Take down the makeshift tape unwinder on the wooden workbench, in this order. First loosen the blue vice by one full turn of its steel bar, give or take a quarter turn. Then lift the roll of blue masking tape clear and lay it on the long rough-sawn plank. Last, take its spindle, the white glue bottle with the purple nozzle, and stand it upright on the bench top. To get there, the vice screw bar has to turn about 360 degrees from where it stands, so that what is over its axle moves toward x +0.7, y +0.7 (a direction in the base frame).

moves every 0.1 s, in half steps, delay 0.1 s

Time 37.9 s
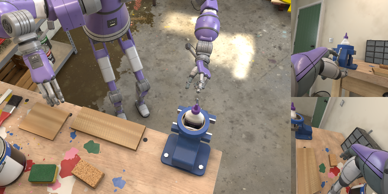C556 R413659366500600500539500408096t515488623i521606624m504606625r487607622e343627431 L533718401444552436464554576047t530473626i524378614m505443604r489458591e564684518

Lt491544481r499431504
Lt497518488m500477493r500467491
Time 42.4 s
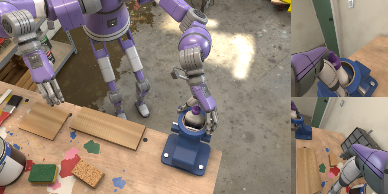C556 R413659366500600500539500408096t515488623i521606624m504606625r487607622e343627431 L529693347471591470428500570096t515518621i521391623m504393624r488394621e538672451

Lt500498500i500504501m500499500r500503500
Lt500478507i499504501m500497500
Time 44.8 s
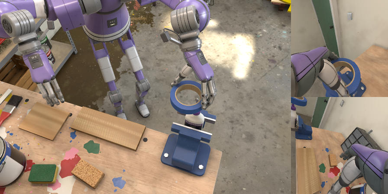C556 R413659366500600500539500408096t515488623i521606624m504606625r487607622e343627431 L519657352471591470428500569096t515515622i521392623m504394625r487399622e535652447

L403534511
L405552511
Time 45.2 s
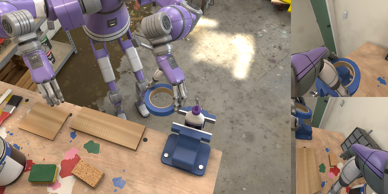C556 R413659366500600500539500408096t515488623i521606624m504606625r487607622e343627431 L499665354471591469428500569096t515515622i521392623m504394625r487399622e530657444

L415576509e473542488
L418574509e467544488
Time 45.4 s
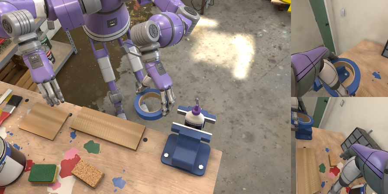C556 R413659366500600500539500408096t515488623i521606624m504606625r487607622e343627431 L490673355471591469428500569096t515515622i521392623m504394625r487399622e528661442

L417576508e465540488
L415576509
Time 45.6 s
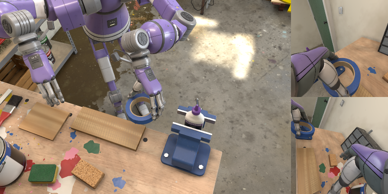C556 R413659366500600500539500408096t515488623i521606624m504606625r487607622e343627431 L482680356471591469428500569096t515515622i521392623m504394625r487399622e524666441

L415578509
L419574508
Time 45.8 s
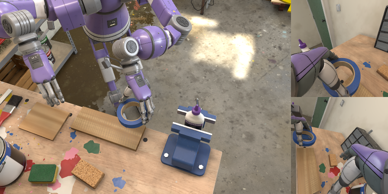C556 R413659366500600500539500408096t515488623i521606624m504606625r487607622e343627431 L473688357471591469428500569096t515515622i521392623m504394625r487399622e520670440

L425576508e456532493
L436570508e469512495
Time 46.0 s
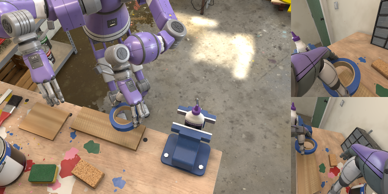C556 R413659366500600500539500408096t515488623i521606624m504606625r487607622e343627431 L464697357471591469428500569096t515515622i521392623m504394625r487399622e515674439

L460560506t499475505r501504501e487498496
L483548503e500494497
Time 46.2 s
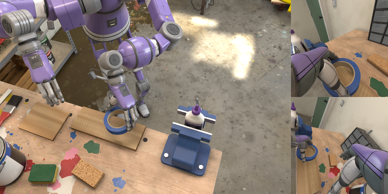C556 R413659366500600500539500408096t515488623i521606624m504606625r487607622e343627431 L458704358471591469428500570096t515515622i521392623m504394625r487399622e512676438

L497526500e503498500
L500510500e503496500
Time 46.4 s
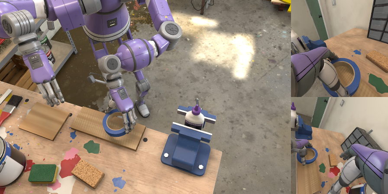C556 R413659366500600500539500408096t515488623i521606624m504606625r487607622e343627431 L457708358471591469428500569096t515515622i521392623m504394625r487399622e511675438

hold
hold
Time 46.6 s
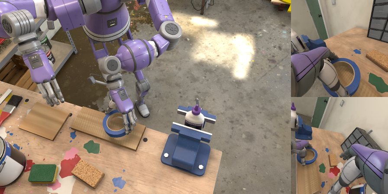C556 R413659366500600500539500408096t515488623i521606624m504606625r487607622e343627431 L457709358471591469428500569096t515515622i521392623m504394625r487399622e511675438

L497512500e500496500
L494526500e500490497
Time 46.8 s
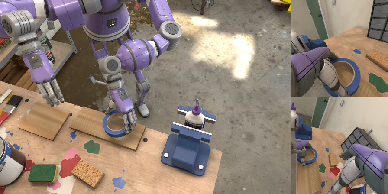C556 R413659366500600500539500408096t515488623i521606624m504606625r487607622e343627431 L457709358471591469428500569096t515515622i521392623m504394625r487399622e512675438

L493534501e500488497
L494534500e497490497
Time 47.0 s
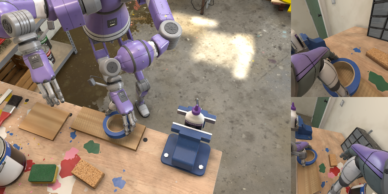C556 R413659366500600500539500408096t515488623i521606624m504606625r487607622e343627431 L456712358471591469428500569096t515515622i521392623m504394625r487399622e512674438

L494530500e496498499
L496528501
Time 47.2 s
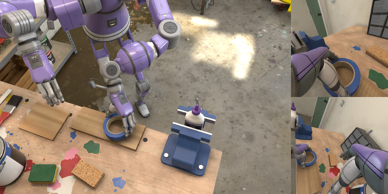C556 R413659366500600500539500408096t515488623i521606624m504606625r487607622e343627431 L456716358471591469428500569096t515515622i521392623m504394625r487399622e511673437

L496518501
hold
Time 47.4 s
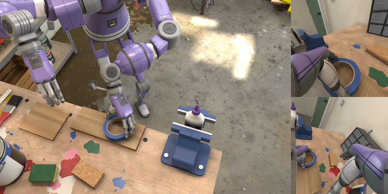C556 R413659366500600500539500408096t515488623i521606624m504606625r487607622e343627431 L455719359471591470428500569096t515515622i521392623m504394625r487399622e511674438

L500500500
hold
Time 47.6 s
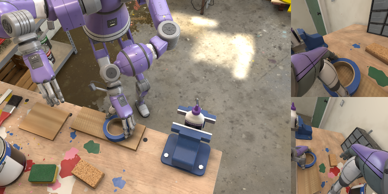C556 R413659366500600500539500408096t515488623i521606624m504606625r487607622e343627431 L455719359471591469428500569096t515515622i521392623m504394625r487399622e510674438

Lt500476505
hold
Lt500488504i500508503m500504501r500502500
Lt499500500i500501500m500499500r500499500
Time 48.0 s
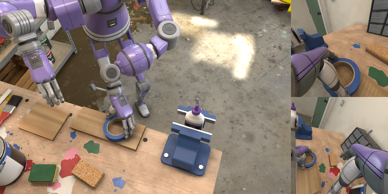C556 R413659366500600500539500408096t515488623i521606624m504606625r487607622e343627431 L455719358471591470428500570096t515515622i521392623m504394625r487399622e511674438

Lt500501500i500499500
Lt500500499i500496498m500498499r500498500
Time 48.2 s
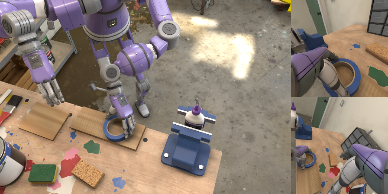C556 R413659366500600500539500408096t515488623i521606624m504606625r487607622e343627431 L455719359471591470428500570096t514518621i521392623m504394625r487398622e511674438

Lt501500500i500493497m500497499r500497500
Lt500502499i500495497m500496498r500497500
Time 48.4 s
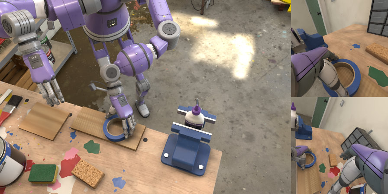C556 R413659366500600500539500408096t515488623i521606624m504606625r487607622e343627431 L455719359471591470428500570096t514519620i521391623m504393625r487397622e511674438

Lt500506496i500491494m500492495r500488495
Lt500505497i500495497r500490495
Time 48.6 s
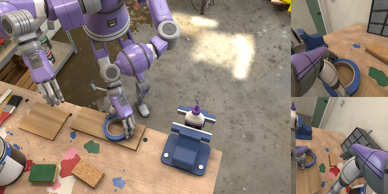C556 R413659366500600500539500408096t515488623i521606624m504606625r487607622e343627431 L455719359471591470428500570096t515519620i521387621m504390624r487395622e511674438

Lt500502498i500499498r500491495
hold
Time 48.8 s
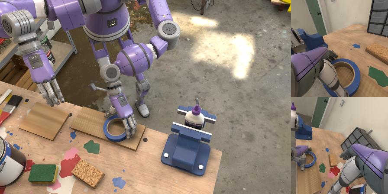C556 R413659366500600500539500408096t515488623i521606624m504606625r487607622e343627431 L455719359471591469428500570096t515523618i521383618m504385620r487387618e511674438

Lt500499500
hold
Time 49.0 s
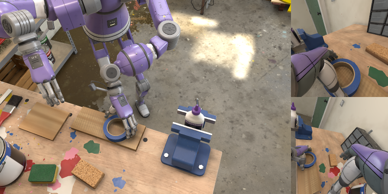C556 R413659366500600500539500408096t515488623i521606624m504606625r487607622e343627431 L455719359471591469428500569096t515522618i521386618m504385620r487384616e511674438

L500494500
L500486500
L500472500
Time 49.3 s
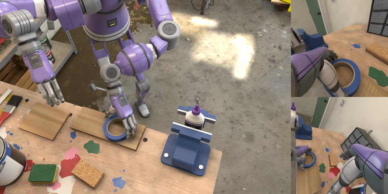C556 R413659366500600500539500408096t515488623i521606624m504606625r487607622e343627431 L455719359471591470428500570096t515522618i521386618m504385620r487384616e511674438

L500460500
L500456500
